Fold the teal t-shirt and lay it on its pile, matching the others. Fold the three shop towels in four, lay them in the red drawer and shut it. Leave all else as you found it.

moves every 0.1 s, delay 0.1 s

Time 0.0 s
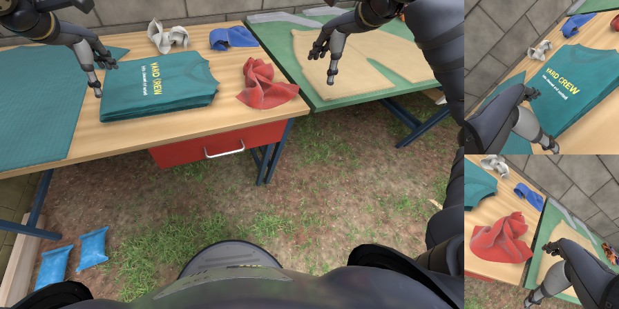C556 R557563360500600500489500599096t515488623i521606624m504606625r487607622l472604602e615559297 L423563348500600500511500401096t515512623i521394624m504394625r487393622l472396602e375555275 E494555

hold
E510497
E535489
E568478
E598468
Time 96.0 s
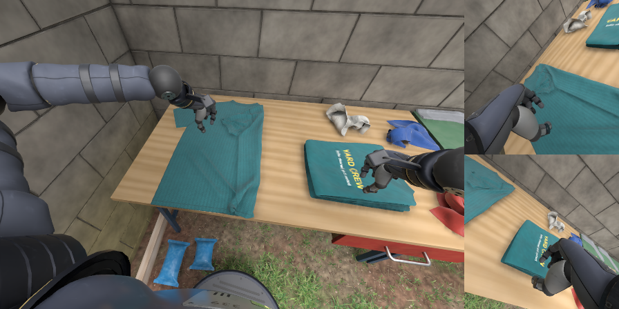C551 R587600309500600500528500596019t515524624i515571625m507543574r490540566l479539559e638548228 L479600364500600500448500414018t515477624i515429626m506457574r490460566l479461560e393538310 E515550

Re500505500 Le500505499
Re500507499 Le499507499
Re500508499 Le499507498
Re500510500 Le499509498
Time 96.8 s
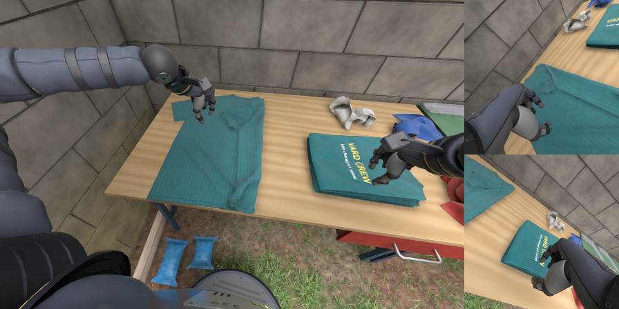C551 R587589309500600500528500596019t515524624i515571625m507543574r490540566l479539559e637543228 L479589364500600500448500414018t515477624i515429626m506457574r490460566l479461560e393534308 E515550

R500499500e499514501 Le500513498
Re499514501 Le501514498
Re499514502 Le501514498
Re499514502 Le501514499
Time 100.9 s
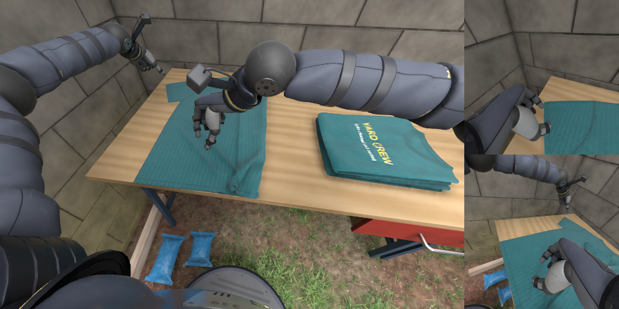C551 R480576323473594480442501582018t515524624i515570625m507544574r490540566l479540559e586537294 L426584430543585532559501419017t515476624i515430626m506457575r490460567l479461560e401542316 E515550

R461518499499496502500 L495514517504494496500
R462520498499496502500 L496514516504494496500
R462521498499495503500 L496515516504493496500
R462522498499495503500 L497515515504493496500
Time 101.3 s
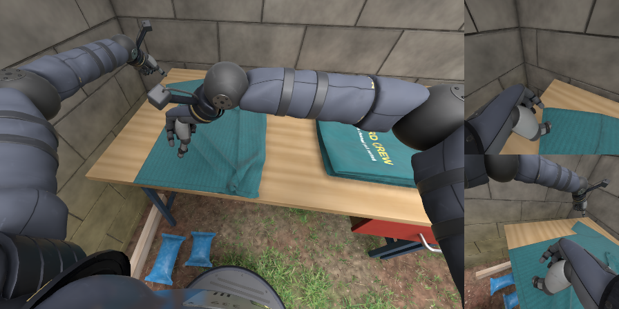C551 R463584322472593476436501577018t515524624i515570625m507544574r490540566l479540559e571543300 L424590438544580541567501425017t515476624i515430626m506457575r490460567l479461560e406547320 E515550

R462523497499495502500 L499516515504493496500
R462523496499496502500 L499516514504493496500
R466521496499496502500 L500514512503494497500
R472519497499497501500 L501512510503495497500
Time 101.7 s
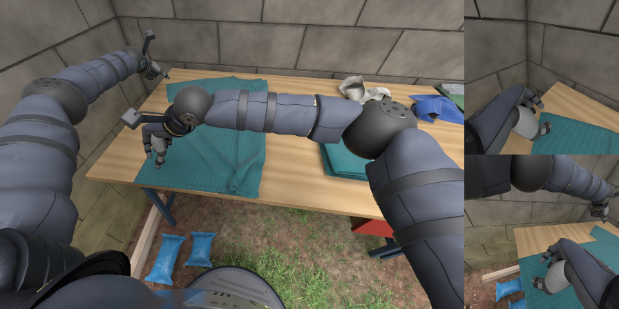C551 R446594321471591472431501572018t515524624i515570625m507544574r490540566l479540559e556551302 L423597445545574550574500433017t515476624i515430626m506457575r490460567l479461560e414553324 E515550

R479514497499498501500 L502510508503496498500
R485509498500498501500 L502506505502497498500
R493505499 L502502502
R498501499
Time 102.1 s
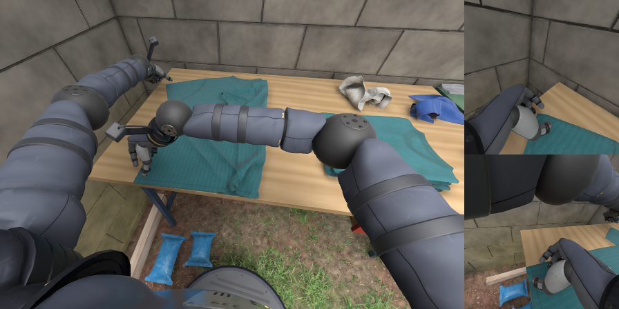C551 R436601320472591469427501569018t515524624i515570625m507544574r490540566l479540559e546556301 L424601449544571555578500437017t515476624i515430626m506457575r490460567l479461560e421557326 E515550

hold
L500500500
hold
hold
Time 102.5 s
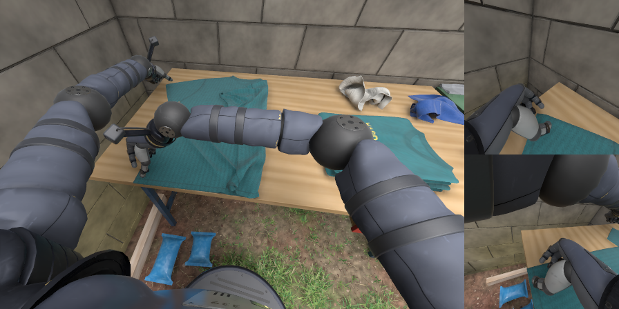C551 R435601320471591469427500569018t515524624i515570625m507544574r490540566l479540559e546556301 L423601449544571555578500438017t515476624i515430626m506457575r490460567l479461560e422558327 E515550

R501502500 L501502499
R501505500 L502504499
R501508500 L503507498
R501510501 L503509498
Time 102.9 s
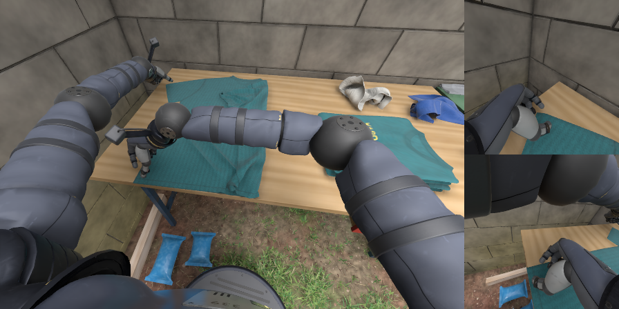C551 R435602320471591469427500569018t515524624i515570625m507544574r490540566l479540559e546557301 L424602449544571555578500438017t515476624i515430626m506457575r490460567l479461560e421558327 E515550

R501511501 L502510498
R500510500e500510499 L501510499
R500509500e499512499 L501510499
R500508500e499512499 L501509500
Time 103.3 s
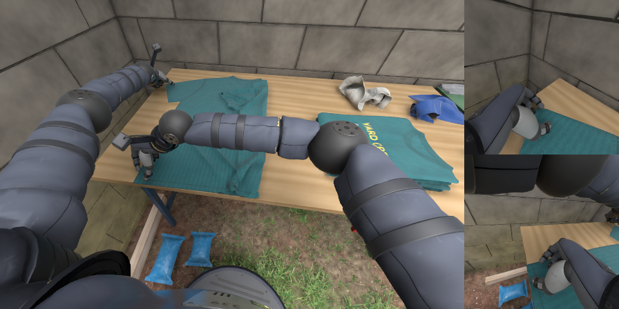C551 R435607320471591469427500569018t515524624i515570625m507544574r490540566l479540559e546560301 L425607448544571555578500438017t515476624i515430626m506457575r490460567l479461560e421560326 E515550

R500505499e500509499 L500506500
R500504499e501505499 L500504500
Re499501500
R500503500500500500500t500499500 Lt499501500
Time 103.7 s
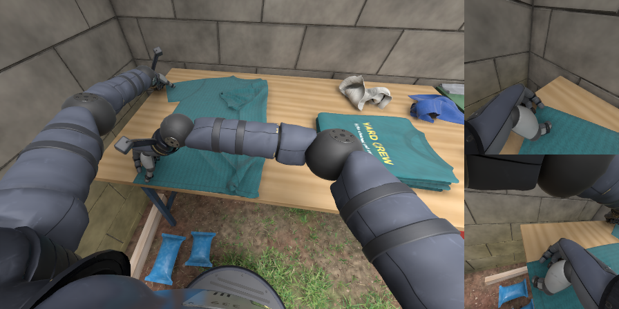C551 R435609320471591469427500569017t515524624i515570625m507544574r490540566l479540559e546563301 L425609448544571555578500438017t516476624i516430626m506457575r490460567l479461560e422562327 E515550

hold
hold
R500503499t499501500i500499500 L501502499t499500501i499502500
R501503498t499504500i500495500 Lt499496501i499505500
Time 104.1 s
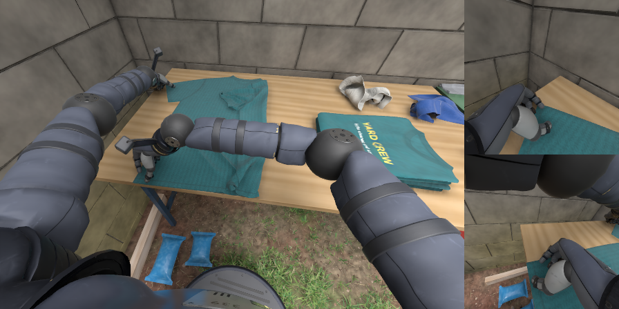C550 R435609320471591469427500569018t516524624i515570625m507544574r490540566l479540559e546563301 L425609448544570555578500438017t516476624i516430626m506457575r490460567l479461560e422562327 E515550

L502502499t499496500
R502503498t499504500i500495500 L502503498t499494500i500507500
Rt499504500i500495500 L502503498t499494500i500507500
R501503499i500495500 L502503499t499495500i501507500
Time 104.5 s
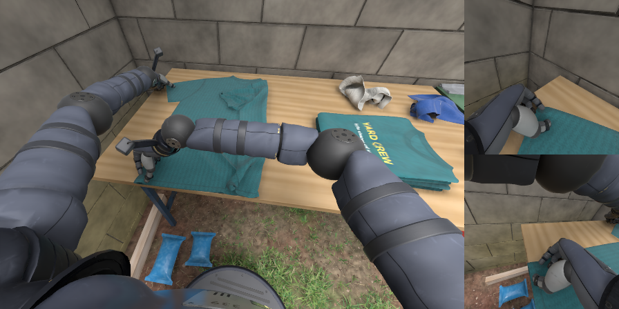C550 R436609320471591469427500569011t516529624i515565626m507543574r490540566l479540559e546563301 L425609447544570556578500438010t516471625i515435626m506457575r490460567l479461560e421561326 E515550

R502503499t499503500i500494500 L502503499t499494499i501508499e500495500
R502503499t500504500i501494500 L502503499t499494499i501508499
R502503499t499504500i501494500 L502502499t499494500i501507500
R502503499t499504500i501493500 L501502499i500505500
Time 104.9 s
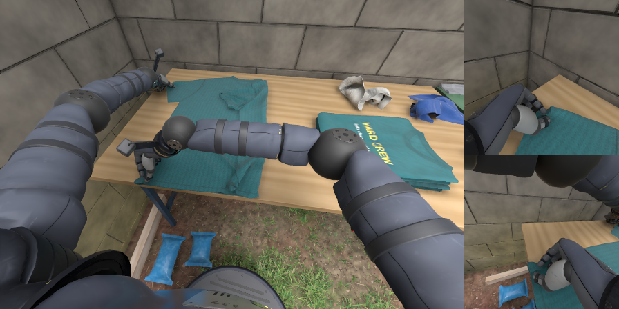C550 R436609319471591469427500569004t516532624i516559626m507543574r490540566l479540559e547563301 L426609447544570555578500438000t517465624i516445626m506457575r490460567l479461560e420559326 E515550

Rt499504500i501493499 L501502499t499495500i501506499
R501503499t499504500i501492499 L502502499t498494499i501507498
Rt499505500i501493498 Lt498493499i501506498
R501502500t499505500 Lt499491497i501509497m500500499r500500499l500500499
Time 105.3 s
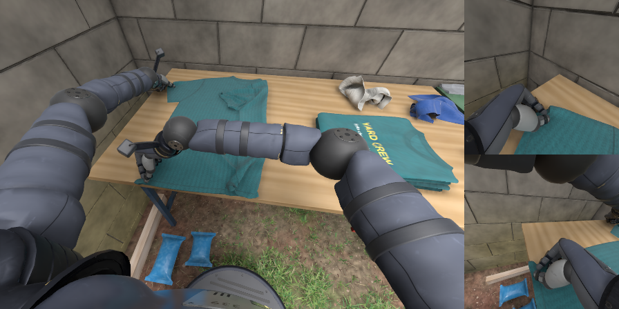C550 R437609318471591469427500569000t516536625i517552626m507543574r490540566l479540559e548563301 L427609446544570555578500438000t517462625i517447626m506457575r490460567l479461560e419559326 E515550

Rt499505500 Lt501479491i504521491m500500497r500500497l500500497
Rt498506500 Lt502468484i506532483l501500497
Rt498507499 Lt503465482i507534481m500500497r500500497
Rt498508499 L500502500m500500497r500500497l501499497
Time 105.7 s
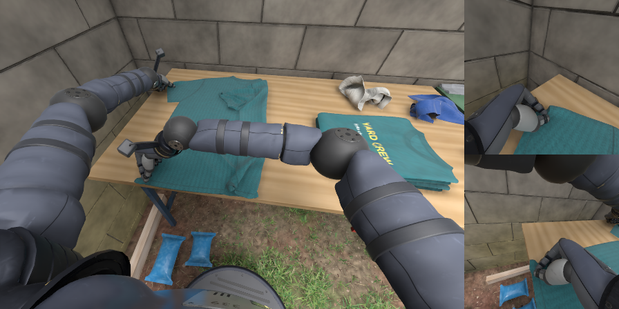C550 R437609318471591469427500569000t517539626i517550625m507543574r490540566l479540559e548563301 L427609446544571555578500438000t517461625i517448626m506457572r490460564l479461557e419558326 E515550

Lm500500497r500500497
Ri500499500 Lm500500497r500500497l500500498
Rt500516494i502487495m500500499r500500499 Lm500500497r500500497l500500498
Rt502529488i505474488m500500497r500500497l500500498 Lm500500497l500500498
R501500500t503537482i507466481 L501499500499501501500m500500497r500499497l500499498
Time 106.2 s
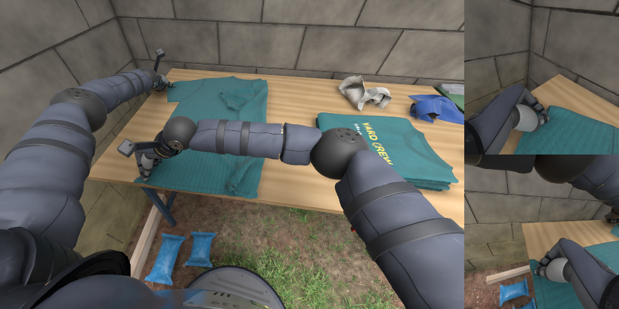C550 R437609318471591469427500569000t516542626i516552626m507544574r490540566l479540559e548563301 L427609446544571555578500438000t517461625i517448626m506456568r490460560l479460554e419558326 E515550

R502497500500501500500m500500497r500500497l501500497 L502495500499502501500m500500497l500499498
R502494500m500500497r500500497 L504491500499503501500t502469485i506531483
R503492499500502500500m500500497l501501498 L506486499499503501500t502470486i506530484m500499498r499499499l500499499
R505491498500502500500m500500497r500500497l500501498 L508485499499503501500t502469486i506531484
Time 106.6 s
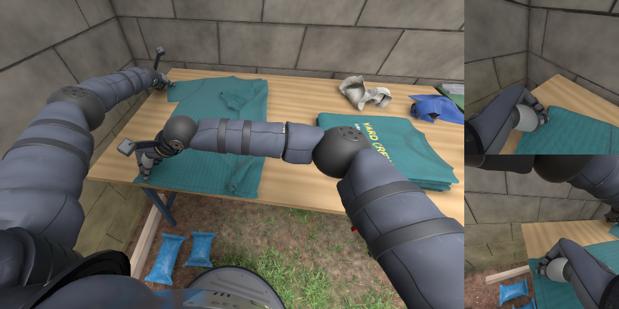C551 R438607318471591469428500569000t515544625i517552626m507544570r490540562l479540556e549562301 L428608446545572553576500436000t517461625i517448626m506456564r490459557l479459552e419557325 E515550

R505492499500502500500m500500497l500500498 L509486499498504502500t502469485m500499499r499498499
R504494500m500500497r500501497l500500498 L509489499498504502500t502468485i506532483
R504496500500501500500t500499499i500499500m500501498r500501499 L508490499498503501500t502468484
R503498499500501500500m500500503r500501503l500500502 L505493499499502501500t503467484i507533482
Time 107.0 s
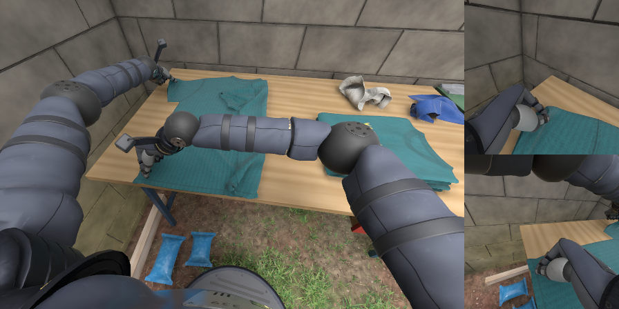C551 R439604318470591470430500572000t515544625i517552626m507544566r490540559l479540553e551560301 L432602445546574549573500432000t517461625i517448626m506455563r490457556l478458551e418554326 E515550

R502499499500501500500m500500506r500500505l500499504 L504495499499501501500t503467483i507534481
Rt501514494i502486495m500500499r499501499l500501499 Lt503466483
R501500500t501513495i502489496m500500497r499500497l501501498 L501499500500501500500
Rt500505498i501497499r500500497
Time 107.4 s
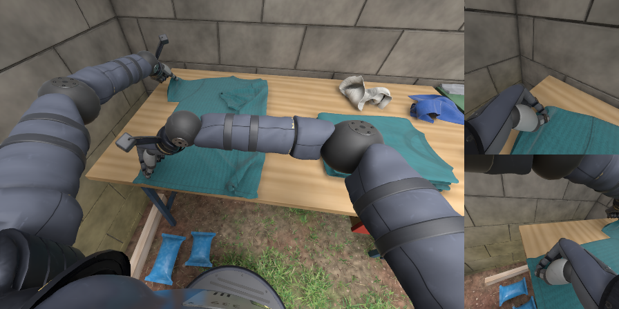C551 R440603318469591471431500572000t515541625i517551626m507544569r490541561l478540555e552559301 L434600445546576547572500430000t517461625i516448626m506455563r490457556l478458551e418553326 E515550

Rt500502499i500501500r500501500
Rt500502499i500502500m500500503r500500503l500499502
Rm500500505r500499505l500499504
Rm500500506r500499505l500499504
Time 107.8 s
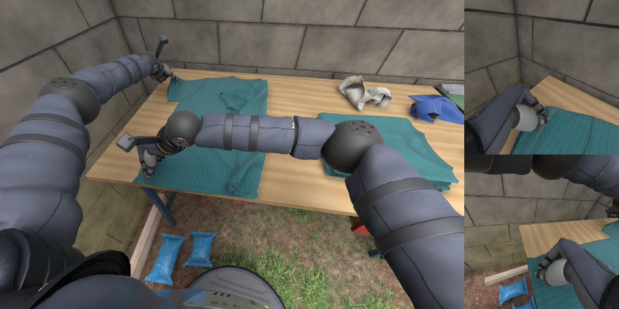C551 R441603318469591471431500572000t514539625i517550625m507544568r490541560l479540554e552559301 L434600445546575546571500430000t517461625i516448626m506455563r490457556l478458551e418553326 E515550

Rt500504499i500501500l500499503
Rr500500502
Rm499500501
Rl501500501
Ri500502500m500500501
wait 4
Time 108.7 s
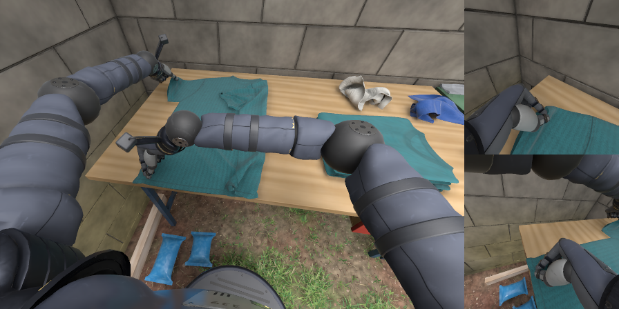C551 R441603318469591471431500572000t514539625i517550625m506544573r490540565l479539559e552559301 L434600445546575547571500430000t517461625i516448626m506455563r490457556l478458551e418553326 E515550

hold
hold
hold
hold
hold
hold
hold
hold
Rt500503499
hold
hold
hold
Rt500504499
hold
hold
hold
hold
hold
Rt500503499
hold
hold
Rt500504499
hold
hold
hold
Rt500503499
hold
hold
Rt500504499
hold
hold
hold
Rt500503499
hold
hold
Rt500504499
hold
hold
hold
hold
Rt500503499
hold
hold
hold
Rt500504499
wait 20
Rm500500499
hold
hold
Rl500500499
hold
hold
hold
hold
R499499500500503501500t500502499i500503501
R498498501499506502500t500493500i499511502m500500501l500500501
R497497502498509503500t500482500i498521502r500500501
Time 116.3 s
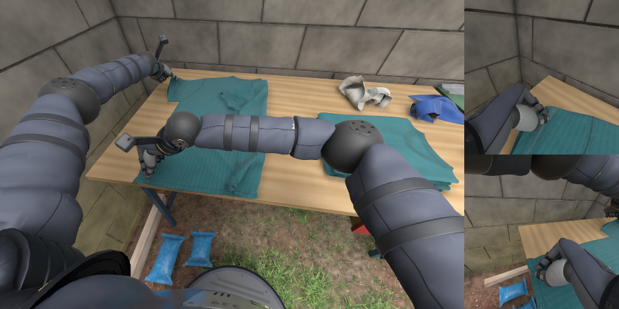C551 R440603318468590471433500574000t514539624i517552626m506544573r490540565l479539558e552559301 L434600445546575546571500430000t517461625i516448626m506455563r490457556l478458551e418553326 E515550

R497497503498512504500t500478500i498524501m500500502l500500501
R496498503498513504500i499519498
R496499503497513504500
R496499503497513504500t501498500
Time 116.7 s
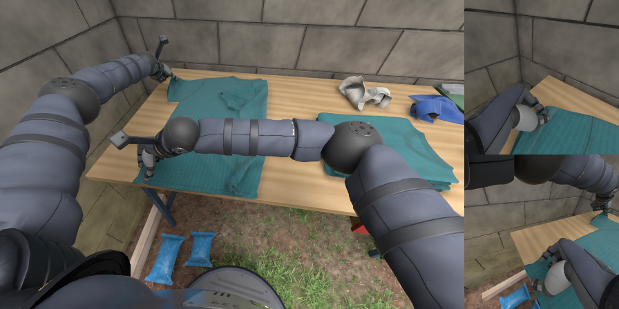C551 R438602319458587475447499585027t514518624i516575627m506544575r490540566l479539559e552560301 L434600445546575546571500430000t517461625i516448626m506455563r490457556l478458551e418553326 E515550

R496499503498513505500i500501500
R496500502498513504500i499499500
R496500501498513504500t500501500
R496500501499513504500
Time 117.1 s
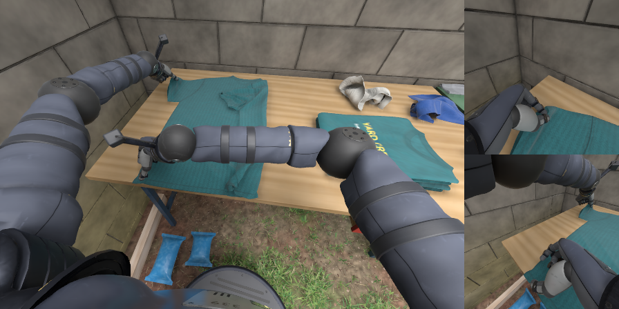C551 R436602321448583481466500594028t515517624i515576626m506544575r490540566l479539559e551563301 L434600445546576546571500430000t517461625i516448626m506455563r490457556l478458551e418553326 E515550

R496500501499513504500
R496501501499513504500t500501500i500499500
R497502502500514503500
R497504501500514503500
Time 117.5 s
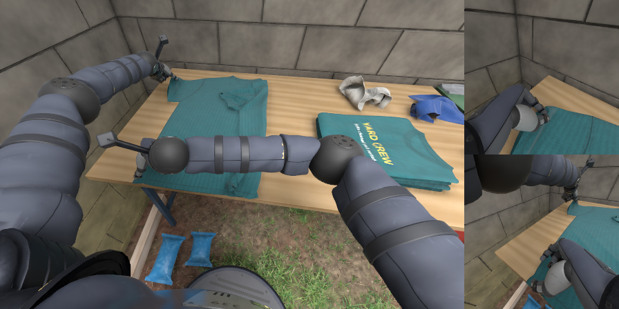C551 R434602322440580491485500599027t515518624i515576625m506544575r490540566l479539559e548567300 L434600445546576546571500430000t517461625i516448626m506455563r490457556l478458551e418553326 E515550

R496504500500513504500
R496504500500512503500
R497504500500510502500
R499502501500506501500
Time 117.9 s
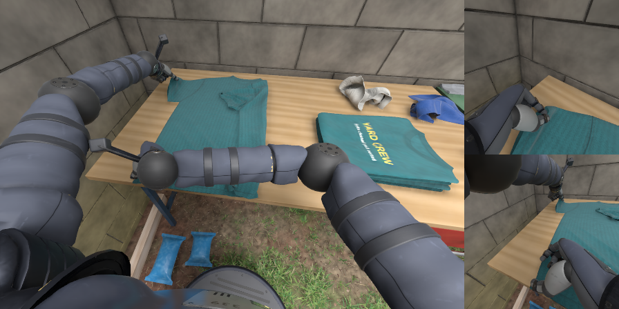C551 R432604323436577503505500600027t515518624i515575625m506544575r490540566l479539559e543571299 L434600445546576546571500430000t517461625i516448626m506455563r490457556l478458551e418553326 E515550

hold
hold
hold
R500502500500499500500
R501504500500498500500
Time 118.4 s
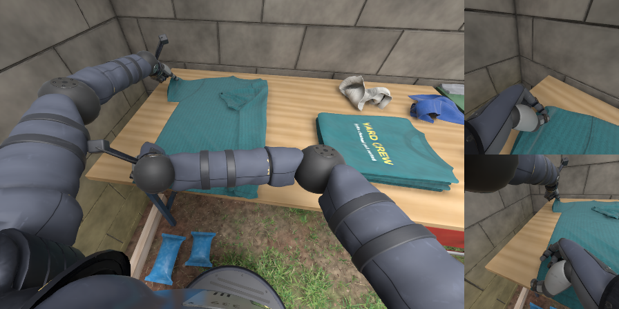C551 R432604323436576505508500600027t515518624i515575625m506544575r490540566l479539559e542572298 L434600445546575546571500430000t517461625i516448626m506455563r490457556l478458551e418553326 E515550

R502507501500497500500
R502508501500496500500
R501508501
R500507500
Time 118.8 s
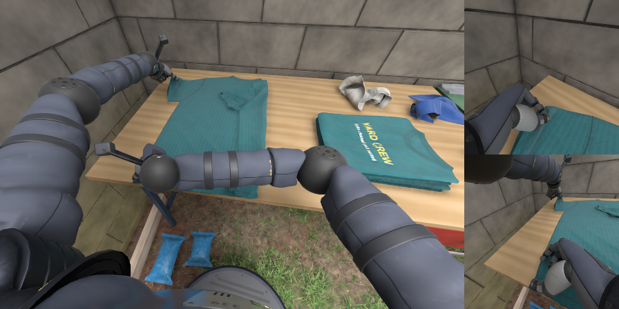C551 R433607323435576503504500600027t515518624i515575625m506544575r490540566l479539559e544573298 L434600445546576546571500430000t517461625i516448626m506455563r490457556l478458551e418553326 E515550

R500505500500499500500
R500503500
R501502500
hold
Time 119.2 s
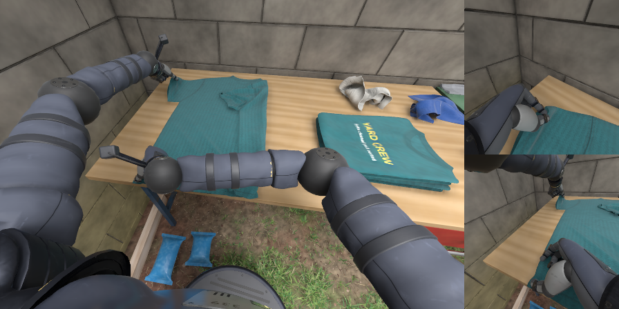C551 R433609323435576502502500600027t515518624i515575625m506544575r490540566l479539559e544574298 L434600445546575547571500430000t517461625i516448626m506455563r490457556l478458551e418553326 E515550

hold
R500501501t498502500i500498500
R500501502t499505500i500495500
R500501503i500495500
R500501503t499505500i500494500
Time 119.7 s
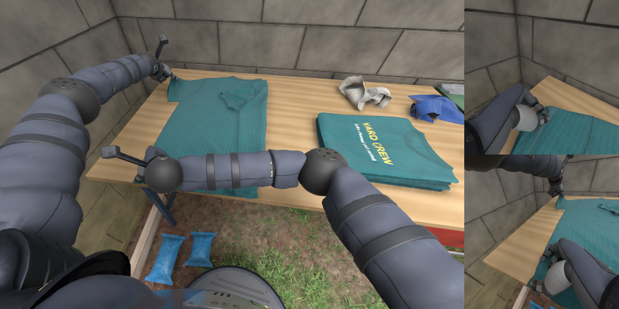C551 R433609324435576501502500600025t516519625i515574626m506544575r490540566l479539559e544574298 L434600445546575547571500430000t517461625i516448626m506455563r490457556l478458551e418553326 E515550

R500501503t499505500i500494500
Rt498505500i500494500
R500501502t498505500i500494500
R500501503t498505500i500493500
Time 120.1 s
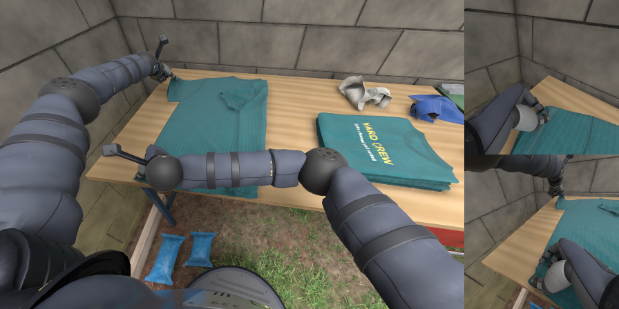C551 R433609325435576502502500600016t517524625i515568626m507544575r490540566l479539559e544574298 L434600445546576547571500430000t517461625i516448626m506455563r490457556l478458551e418553326 E515550

R500501503t498506500i500493500
R500501503t499506499i501493499e500504499
R500501502t498506499i501492499
R501501502t499506500i501494500
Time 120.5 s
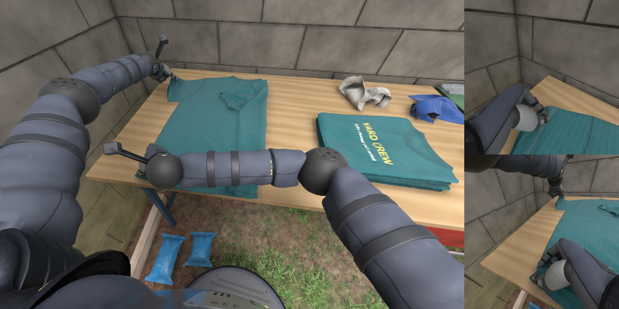C551 R433609326435576502502500600007t517530625i516560626m507544575r490540566l479539559e544574298 L434600445546575547571500430000t517461625i516448626m506455563r490457556l478458551e418553326 E515550

R501501503i500495500
R500501503t499505500i501495500
R500501503t498506499i501494499
Rt498507499i501494498
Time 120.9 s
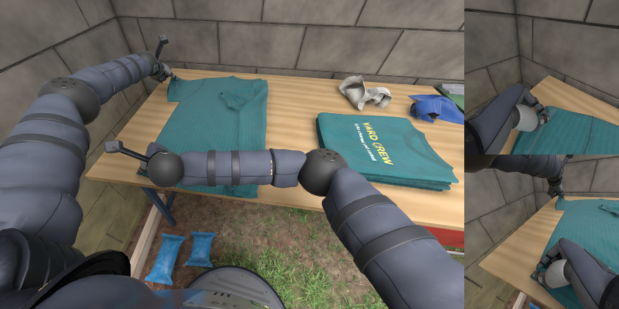C551 R433609327435576502502500600000t517535625i516554626m506544575r490540566l479539559e544574298 L434600445546575547571500430000t517461625i516448626m506455563r490457556l478458551e418553326 E515550

R500501502t498507499i501494498
Rt499509497i501492497m500500499
Rt500521491i504479491m500500497r500500497l500500498
Rt502531485i506468484l501500497
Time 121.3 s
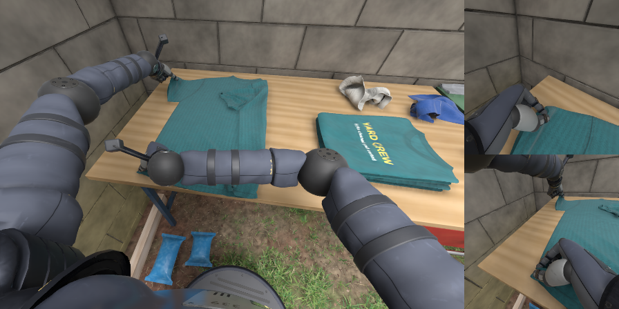C551 R433609328435576502502500600000t517537625i516553626m506544574r490540566l479539559e544574298 L434600445546575547571500430000t517461625i516448626m506455563r490457556l478458551e418553326 E515550

Rt502534483i507466481m500500497r500500497
Rm500500497r500500497l501501497
Rm500500497r500500497
Rm500500497r500500497l500500498
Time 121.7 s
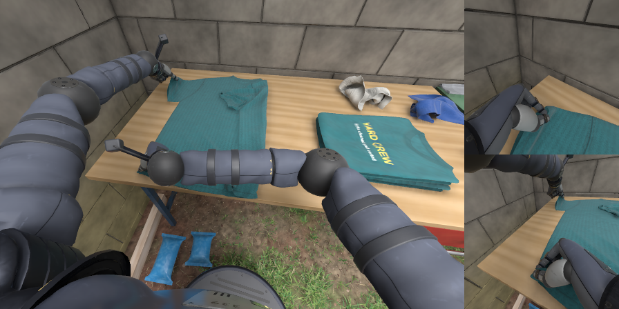C551 R433609328435576502502500600000t517537625i517550625m507544570r490540562l479540555e544574298 L434600445546575547571500430000t517461625i516448626m506455563r490457556l478458551e418553326 E515550

Rm500500497r500500497l500500498
R501499499m500500497l500500498
R501497499500499500500m500500497r500501497l500501498
R502494500500498499500m500500497
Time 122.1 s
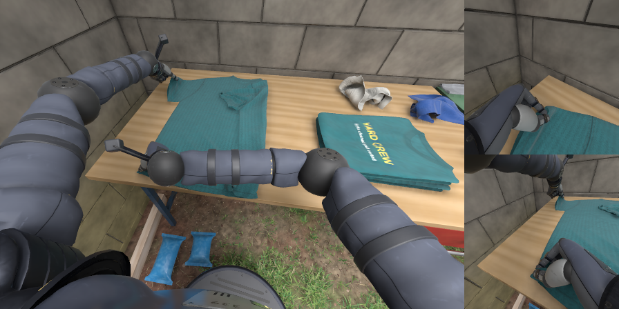C551 R433609327435576501502500600000t517537625i517550625m507544566r490540558l479540553e544574298 L434600445546575547571500430000t517461625i516448626m506455563r490457556l478458551e418553326 E515550

R503491499500497499500l500501499
R505490498500497498500m500501498r499501499l500501499
R506490498500497498500
R506491499500497498500r499501499
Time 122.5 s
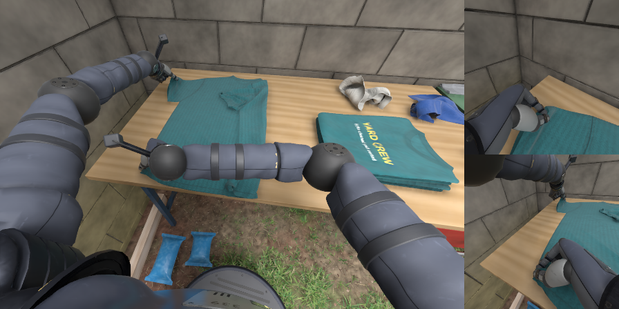C551 R435605327437578499498500600000t517537625i517550625m507544563r490542557l478541551e546571299 L434600445546575546571500430000t517461625i516448626m506455563r490457556l478458551e418553326 E515550

R506493499500497498500r500502499
R505495498
R504496499500499499500
hold
